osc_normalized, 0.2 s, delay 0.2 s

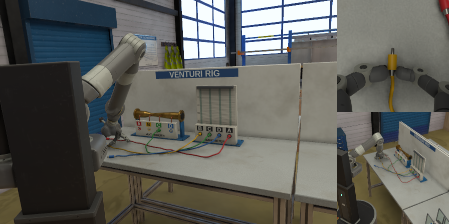R 627 -3 7, 37 29 -88, 71 -70 6, 10, tips 0 -19 157, 30 125 157, 0 14 160, -30 125 156. Base. Camera -824 -316 479, 98 -4 -20, -5 -100 -6

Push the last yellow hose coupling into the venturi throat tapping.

[0.000, 0.000, 0.000, 0.000, 0.000, 0.000, 1.00, 0.000, -0.009, -0.007, 0.000, -0.016, 0.016, 0.000, 0.000, -0.011, 0.000, -0.013, 0.014, 0.000, 0.000, 0.000]
